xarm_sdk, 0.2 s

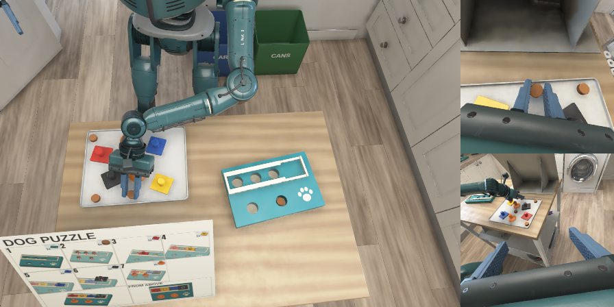R 289 -392 243, 68 53 -51, 62 -79 0, 110. L 617 -12 39, 68 -7 -73, -9 -100 1, 22. Base. Camera 833 237 876, -41 3 -91, -8 99 7
right.set_servo_cartesian([288.5, -392.1, 242.9, 179.8, -59.1, 38.1])
right.set_gripper_position(850)
left.set_servo_cartesian([617.1, -11.8, 38.6, 179.6, -43.3, -4.9])
left.set_gripper_position(173)
base.move(0.0, 0.0, 0.0)

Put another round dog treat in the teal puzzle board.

right.set_servo_cartesian([288.4, -392.0, 243.0, 179.8, -59.1, 38.1])
left.set_servo_cartesian([617.3, 16.9, 67.1, 179.6, -43.2, -4.4])
left.set_gripper_position(0)
base.move(-0.1, 0.0, 0.0)
